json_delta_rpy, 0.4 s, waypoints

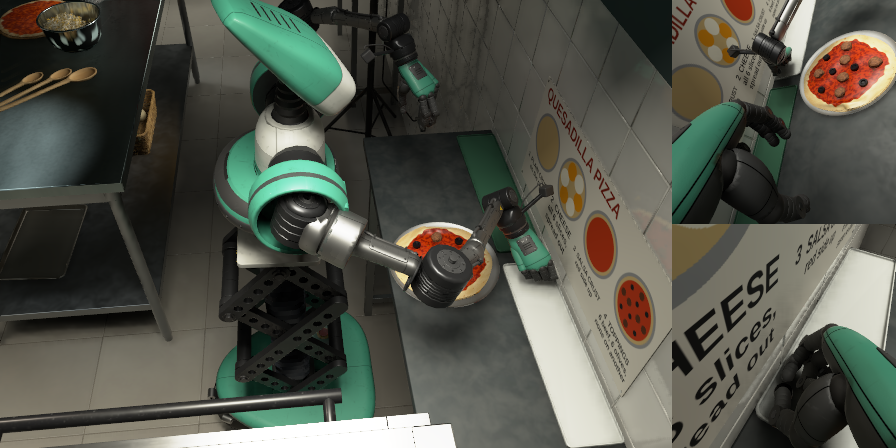R 613 -153 16, 49 9 -87, 16 -99 -2, 0, tips 18 36 106, 19 59 108, 6 43 74, -10 40 66, -21 39 60. L 330 190 236, 1 1 -100, -59 81 0, 62, tips 15 -8 124, 24 -85 125, 6 -86 125, -9 -40 66, -21 -39 59. Base. Camera 32 -1015 1162, 6 68 -73, 100 -9 -1

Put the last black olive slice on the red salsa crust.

{"right": {"position": {"x": 0.7, "y": -0.7, "z": -12.6}, "grip": 0.01, "thumb": {"thumb_x": 0.0, "thumb_y": -0.8, "thumb_z": 0.5}, "index": {"index_x": -0.1, "index_y": 1.0, "index_z": 0.3}, "middle": {"middle_x": -0.3, "middle_y": 0.5, "middle_z": -0.5}, "ring": {"ring_x": 0.0, "ring_y": 0.0, "ring_z": 0.3}, "little": {"little_x": 0.3, "little_y": 0.1, "little_z": 0.3}}, "left": {"position": {"x": -0.1, "y": -0.1, "z": 0.0}, "thumb": {"thumb_x": 0.0, "thumb_y": 0.1, "thumb_z": 0.0}, "index": {"index_x": -0.1, "index_y": -0.3, "index_z": 0.0}, "ring": {"ring_x": 0.0, "ring_y": 0.0, "ring_z": -0.5}, "little": {"little_x": 0.5, "little_y": -0.1, "little_z": -0.1}}}
